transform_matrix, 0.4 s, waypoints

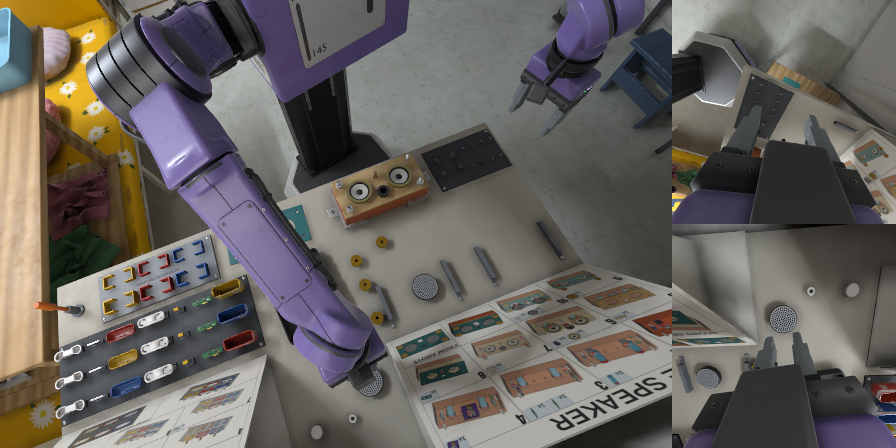R 651 -326 80, 25 -3 -97, -9 -100 1, 26. L 466 198 141, 0 0 -100, 100 5 0, 63. Base. Camera 643 -291 685, -36 11 -93, 54 83 -11
right matrix: 0.963 -0.086 0.255 0.651 -0.081 -0.996 -0.033 -0.326 0.257 0.011 -0.966 0.080; gripper: 0.026
left matrix: -0.046 0.999 -0.001 0.466 0.999 0.046 -0.001 0.198 -0.001 -0.001 -1.000 0.141; gripper: 0.063
base: 0.000 0.000 0.000

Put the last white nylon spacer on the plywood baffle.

right matrix: 0.928 -0.215 0.304 0.705 -0.204 -0.977 -0.068 -0.387 0.311 0.002 -0.950 0.055
left matrix: -0.046 0.999 -0.002 0.466 0.999 0.046 -0.001 0.198 -0.001 -0.002 -1.000 0.141
